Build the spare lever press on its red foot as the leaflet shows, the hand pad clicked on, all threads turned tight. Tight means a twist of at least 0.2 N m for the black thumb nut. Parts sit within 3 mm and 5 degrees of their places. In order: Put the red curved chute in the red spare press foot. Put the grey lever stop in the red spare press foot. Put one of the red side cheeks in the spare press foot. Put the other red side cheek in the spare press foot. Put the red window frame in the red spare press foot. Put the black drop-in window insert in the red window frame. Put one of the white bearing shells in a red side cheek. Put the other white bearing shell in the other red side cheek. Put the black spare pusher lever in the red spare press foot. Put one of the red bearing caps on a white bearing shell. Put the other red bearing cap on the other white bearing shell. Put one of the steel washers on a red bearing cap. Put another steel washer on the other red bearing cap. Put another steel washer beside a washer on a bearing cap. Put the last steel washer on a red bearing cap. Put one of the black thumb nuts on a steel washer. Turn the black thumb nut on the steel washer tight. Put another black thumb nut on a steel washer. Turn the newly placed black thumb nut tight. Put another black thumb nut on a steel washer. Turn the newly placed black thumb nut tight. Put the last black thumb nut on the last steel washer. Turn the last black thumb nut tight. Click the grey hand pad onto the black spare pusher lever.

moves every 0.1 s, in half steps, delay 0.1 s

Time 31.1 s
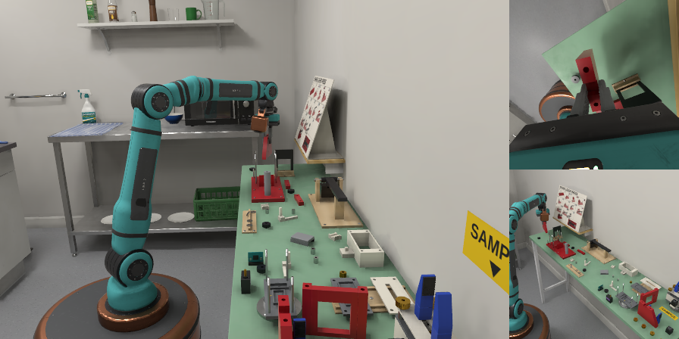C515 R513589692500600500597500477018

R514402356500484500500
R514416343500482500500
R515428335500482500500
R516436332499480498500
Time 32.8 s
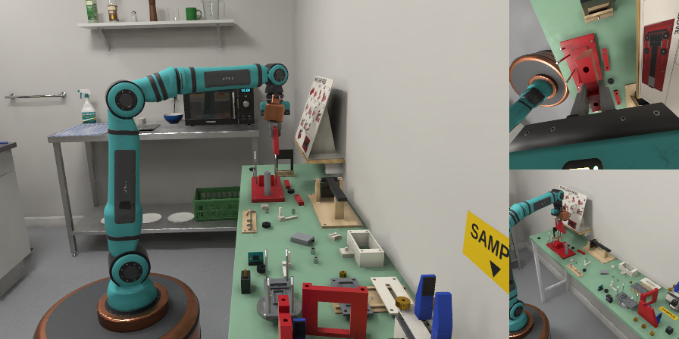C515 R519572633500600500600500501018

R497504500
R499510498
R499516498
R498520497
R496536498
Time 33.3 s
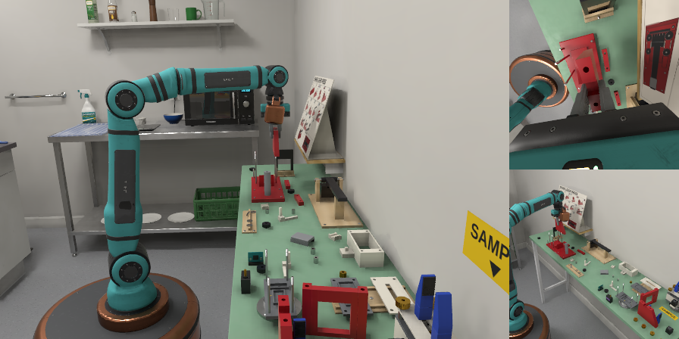C515 R519575633500600500600500501018

R496552498
R497574500
R499588498
R499598498
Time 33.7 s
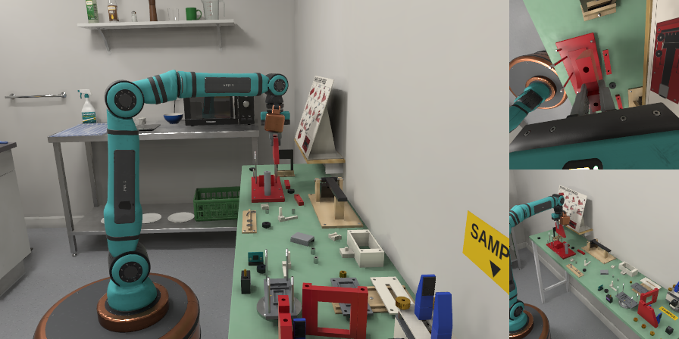C515 R519584633500600500600500501018

R496598498
R496588498
R496572498
R496550498
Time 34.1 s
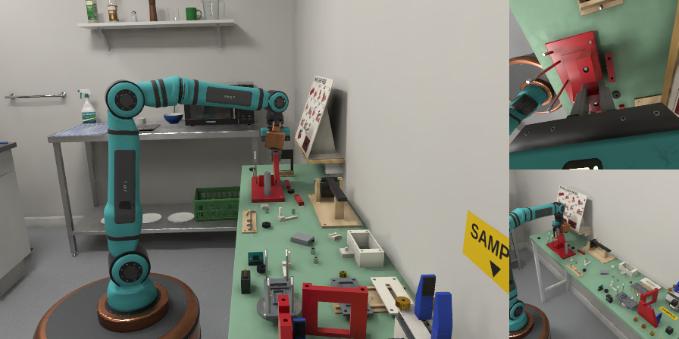C515 R519599633500600500600500501018

R499532498
R499516498
R499506498
hold
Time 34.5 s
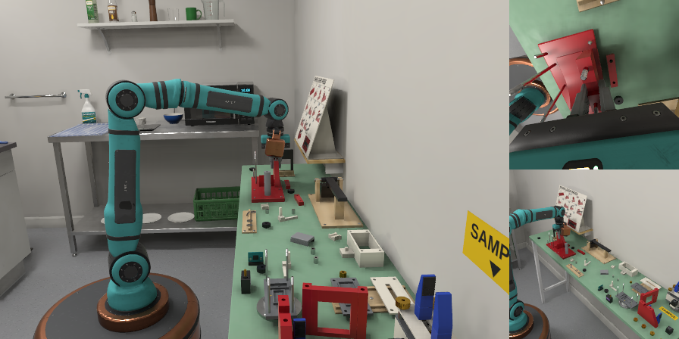C515 R519605633500600500600500501018

hold
R497498500500500500510
R497498500500500500507
hold
hold
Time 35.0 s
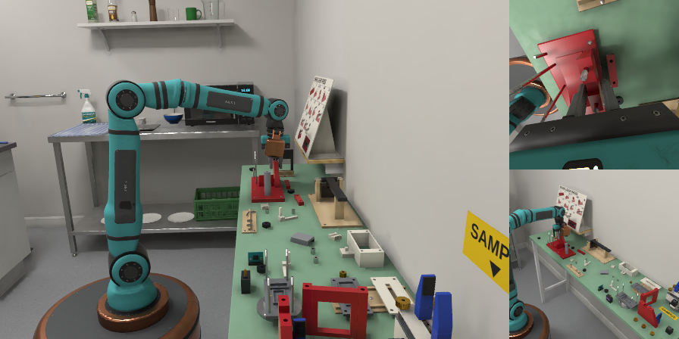C515 R519605633500600500600500501025

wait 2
R498494497500500500506
R498490497
R498478497
R498462497
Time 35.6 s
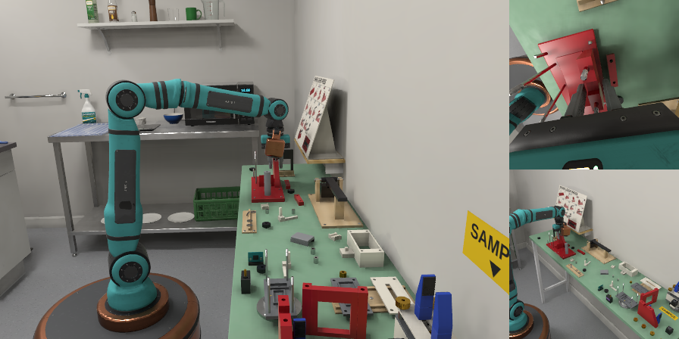C515 R519605633500600500600500501031

R499440488
R498422474
R495416441
R494420406
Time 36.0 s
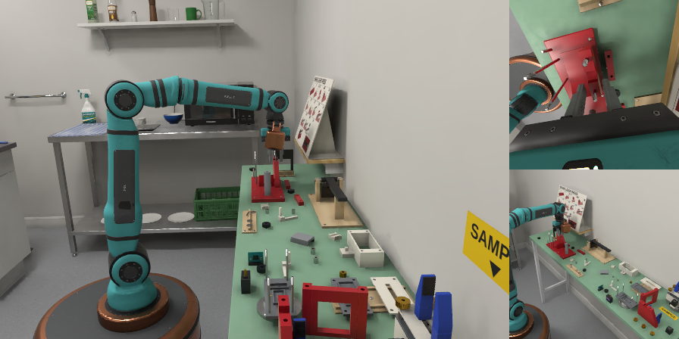C515 R519596631500600500600500501031

R492438370
R491456346
R489474330
R490486322
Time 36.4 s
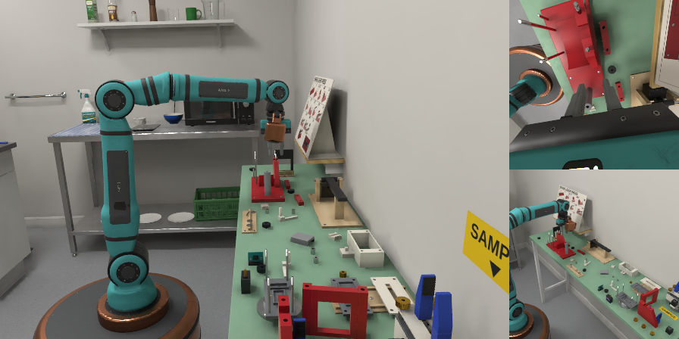C515 R518586608500600501600500501031

R490492319
R491494316497502500500
R491496316
R489498314
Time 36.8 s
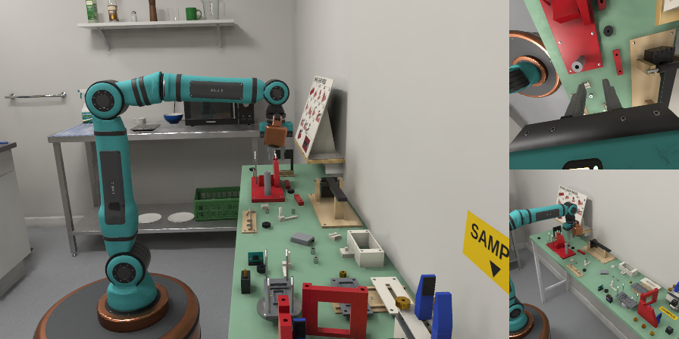C515 R517585580500600501600500500031

R488498316
R488498316
R489498317
R491498316
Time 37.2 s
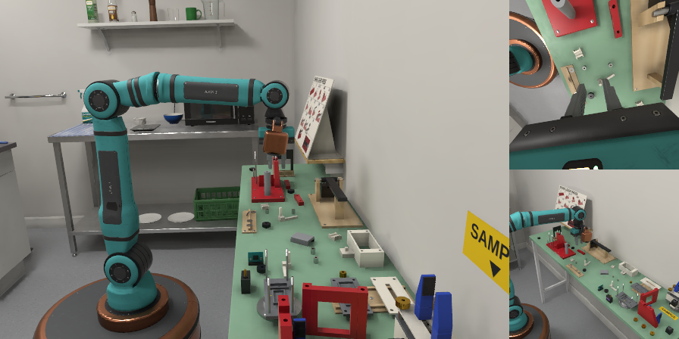C515 R516585555500600501600500500031

R491498316
R491498316
R489498317
R491498316
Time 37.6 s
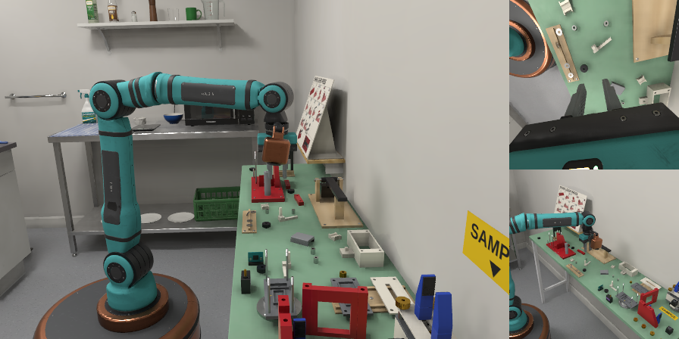C515 R515585527500600501600500500031

R491498316
R491498316497502500500
R489498317
R489498317
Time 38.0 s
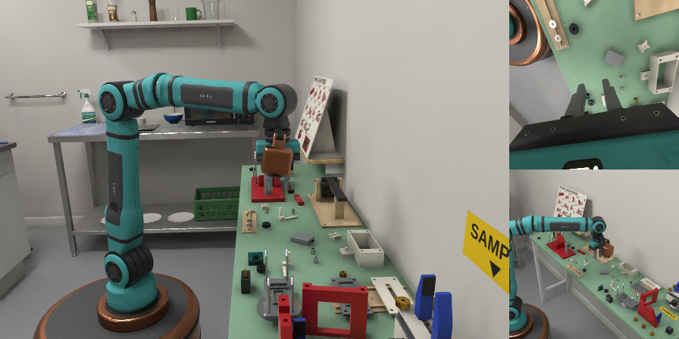C515 R514584498500600501600500500031

R489498317
R492498318
R492498318
R492498318
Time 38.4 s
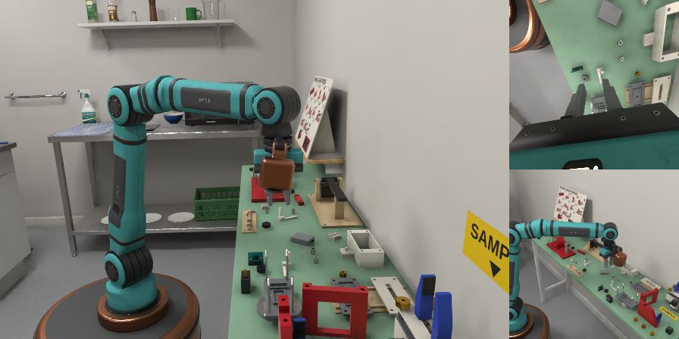C515 R512584466500600501600500499031

R492498318
R490498319498502501500
R492498318
R490498319
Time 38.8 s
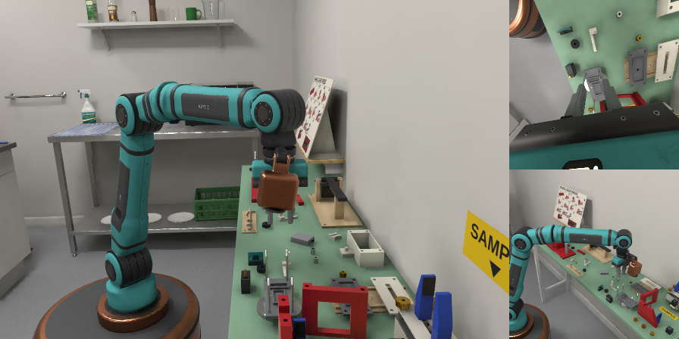C515 R511584441500600500600500499031

R490500319
R490502322
R492510328
R492520338
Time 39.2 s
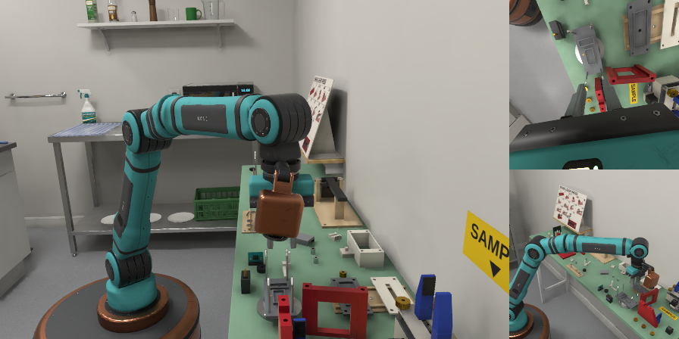C515 R510584413500600500600500498031

R493536365
R493548395
R496550432
R497544462
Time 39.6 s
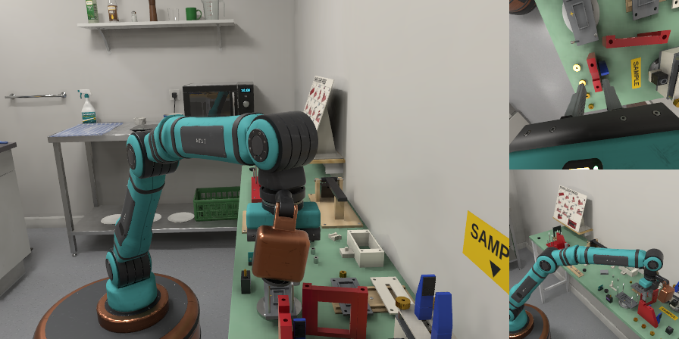C515 R509590392500600500600500498031

R499532483
R498520494
hold
R498502501
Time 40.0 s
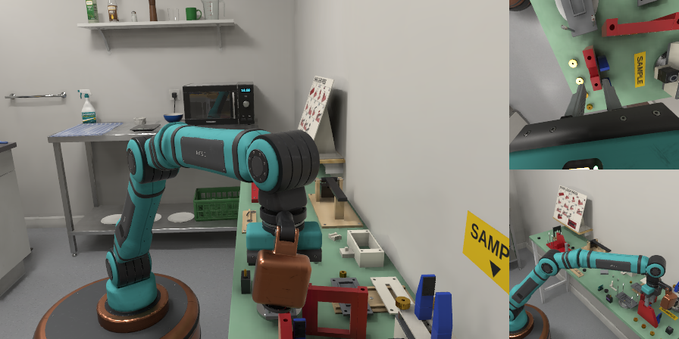C515 R509595388500600500600500498031

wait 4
R499496506
hold
hold
hold
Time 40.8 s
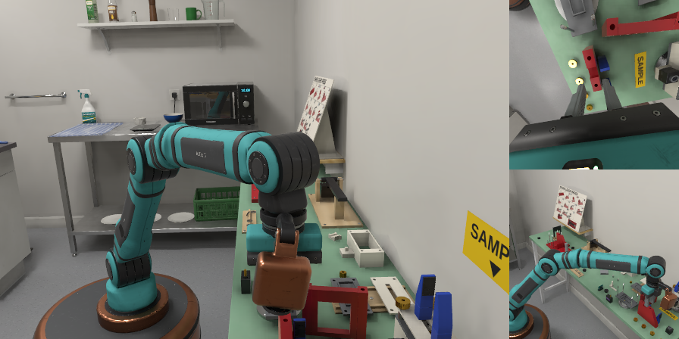C515 R509595388500600500600500498031

hold
R498494504
R498490504
R498478504
R500462503
R498436501
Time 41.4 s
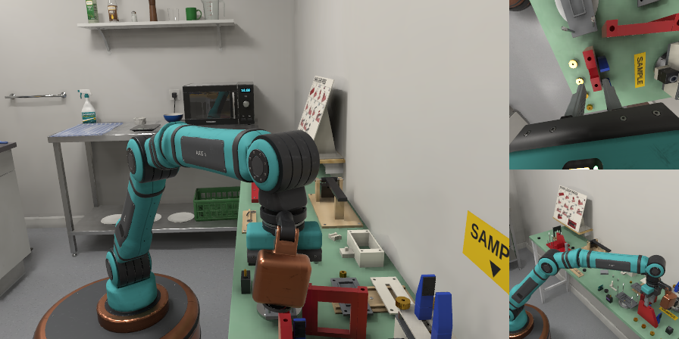C515 R509594389500600500600500498031

R497410502
R495384506500494500500
R493370510500484500500
R486378518500466500500
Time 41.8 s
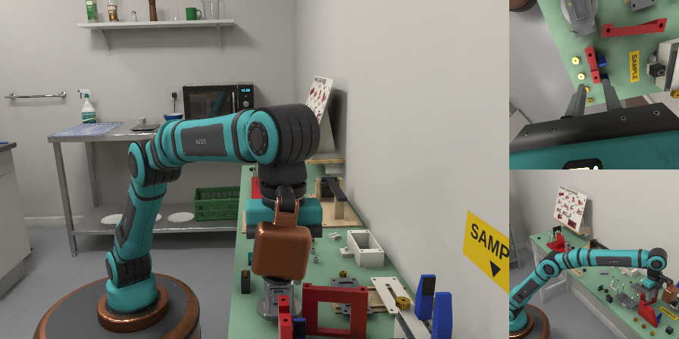C515 R509583389500600500600500499031

R478398524500446500500
R470428533500428500500
R466454538500414500500
R464476542501406502500
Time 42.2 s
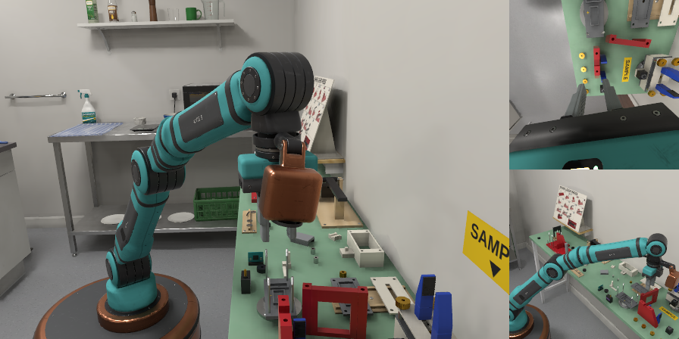C515 R506565392500600499596500528031

R463488543501402502500
R462494542500400500500
R462494542500400500500
R462496542500402500500
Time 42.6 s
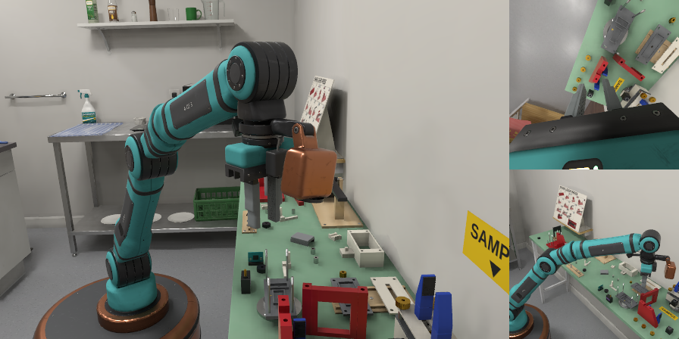C515 R501564398500600500568500573031

R464496542500406500500
R466496538500414500500
R470496533500426500500
R477496525500442500500
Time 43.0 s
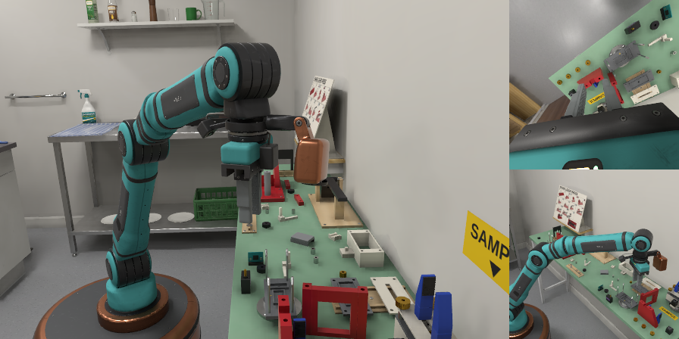C515 R496563404500600500524500597031

R483498521500458500500
R490498513502474499500
R492496509500486500500
hold
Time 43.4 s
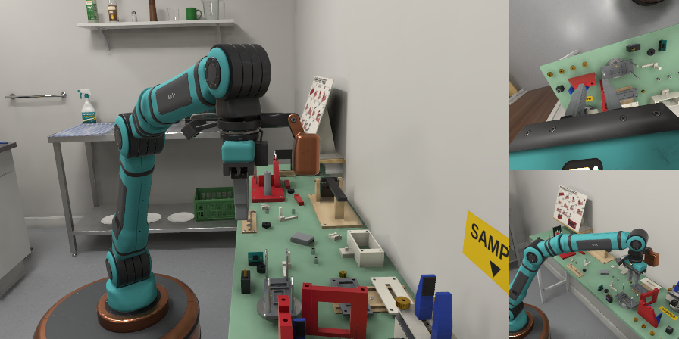C515 R493563407500600500501500600031

R498496504500498500500
hold
hold
hold
R497496502
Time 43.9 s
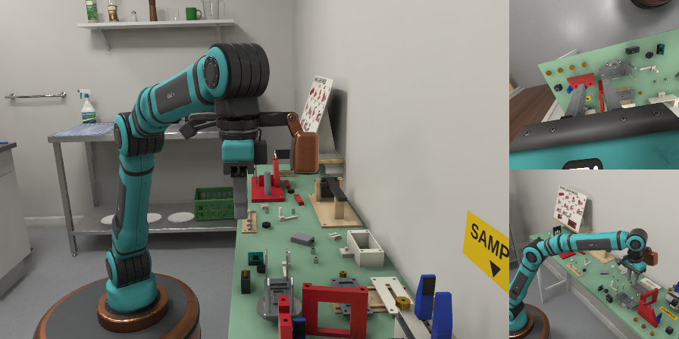C515 R493563407500600500500500600031

R498492501500498500500
R498486501500496500500
R502480499500490500500
R508480491500476500500
R512484483500460500500
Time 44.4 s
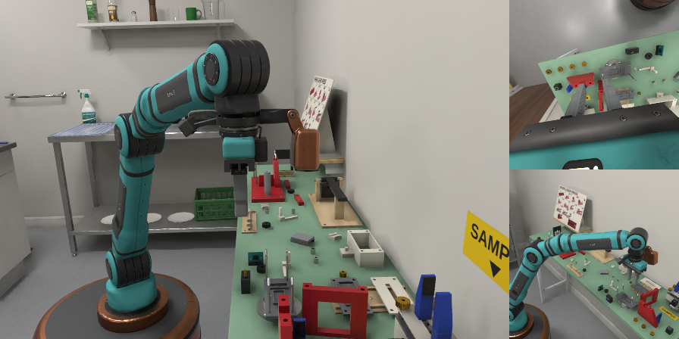C515 R493562407500600500497500600031

R521500474500442500500
R526516468500428500500
R531534461500416500500
R533546457500410500500
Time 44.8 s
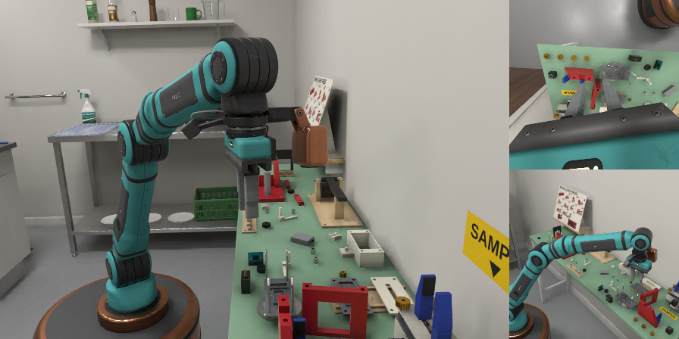C515 R497563402500600500461500592031

R534554456500406500500
R534556456500404500500
R534560456500404500500
R534562456500404500500
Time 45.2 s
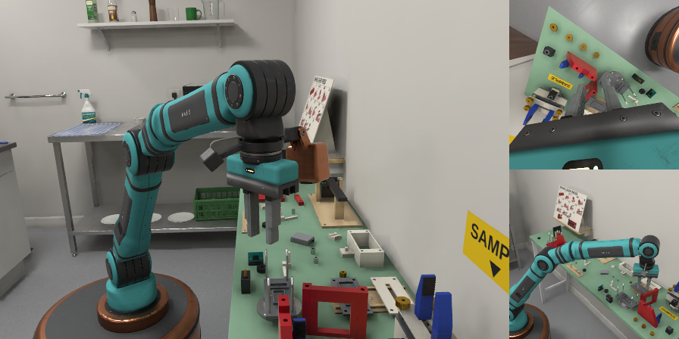C515 R503572394500600500420500560031

R533570457500408500500
R531574461500416500500
R524580469500430500500
R519578478500446500500
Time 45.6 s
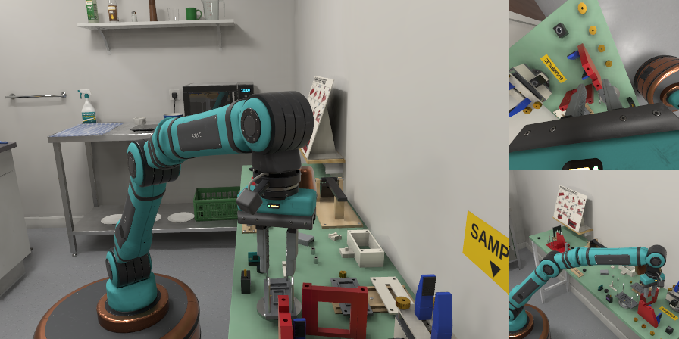C515 R508582388500600500402500522031

R512570486500466500500
R507554492499480498500
R502536499
R498520501
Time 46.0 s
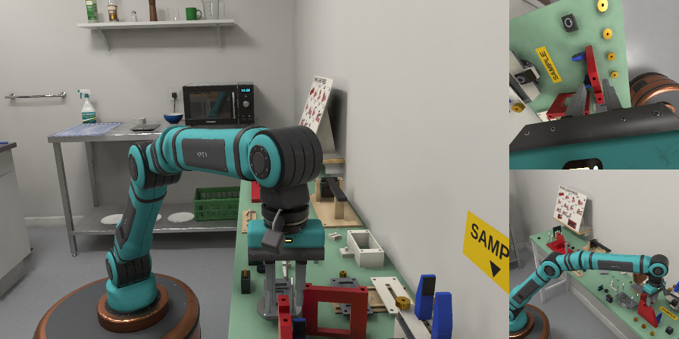C515 R510593386500600500400500502031

hold
R498502501500500500500
hold
hold
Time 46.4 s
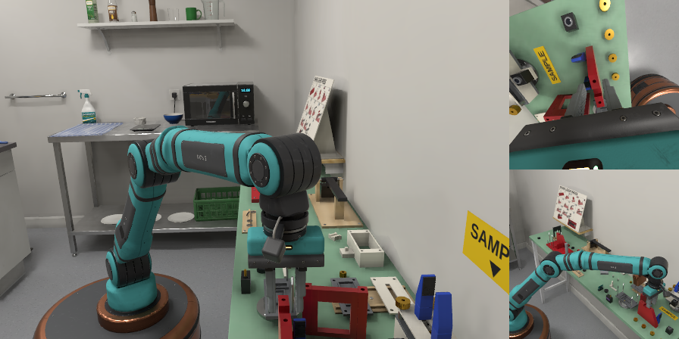C515 R510595386500600500400500501031

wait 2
R498504501
R498512501
R497530500
R497546500
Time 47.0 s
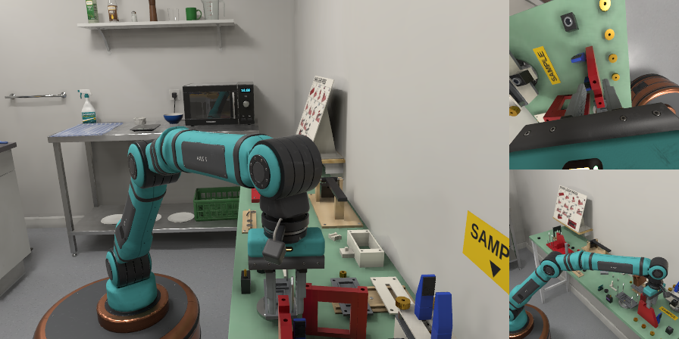C515 R510596386500600500400500501031

R497554500
R497554500
R498544501
R497532502
